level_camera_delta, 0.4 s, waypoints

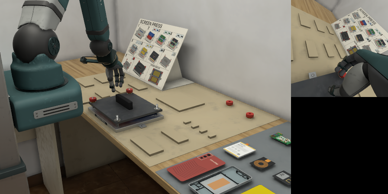R -137 480 1364, 2 100 7, 35 -8 93, 35, tips 15 22 124, 24 72 125, 6 72 125. Base. Camera 568, -1 36 93, 100 3 0

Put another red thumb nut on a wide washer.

R665500528504528497499t500500500i500500500m500499499 B500500500
